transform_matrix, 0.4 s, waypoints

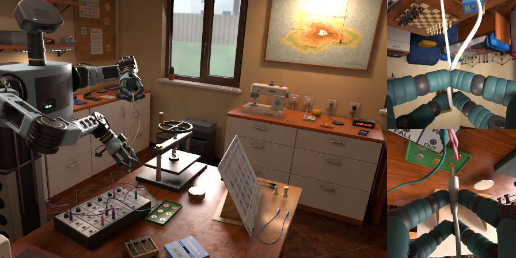R 435 34 972, 63 21 -75, -27 96 4, 5, tips 18 -8 131, 19 13 131, -19 5 130, -19 -5 130. L 432 48 1236, 45 -75 -49, 86 51 0, 0, tips 19 4 110, 19 -6 110, -19 -6 129, -19 7 129. Base. Camera 943 -1064 1509, -22 93 -30, 97 25 6
right matrix: -0.731 -0.267 0.628 0.435 -0.174 0.963 0.207 0.034 -0.659 0.042 -0.751 0.972; gripper: 0.005; thumb: 0.018 -0.008 0.131; index: 0.019 0.013 0.131; middle: -0.019 0.005 0.130; ring: -0.019 -0.005 0.130
left matrix: -0.252 0.858 0.447 0.432 0.423 0.513 -0.747 0.048 -0.870 0.001 -0.493 1.236; gripper: 0.000; thumb: 0.019 0.004 0.110; index: 0.019 -0.006 0.110; middle: -0.019 -0.006 0.129; ring: -0.019 0.007 0.129
base: 0.000 0.000 0.000

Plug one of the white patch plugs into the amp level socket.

right matrix: -0.730 -0.242 0.639 0.431 -0.161 0.970 0.183 0.045 -0.664 0.031 -0.747 0.900; gripper: 0.000; thumb: 0.018 0.005 0.125; index: 0.020 -0.013 0.117; middle: -0.019 -0.015 0.117; ring: -0.019 0.015 0.118
left matrix: -0.256 0.862 0.437 0.418 0.429 0.507 -0.748 0.054 -0.866 -0.003 -0.500 1.166; thumb: 0.019 -0.011 0.097; index: 0.019 0.015 0.087; middle: -0.019 -0.003 0.128; ring: -0.019 0.003 0.128
base: 0.000 0.000 0.001
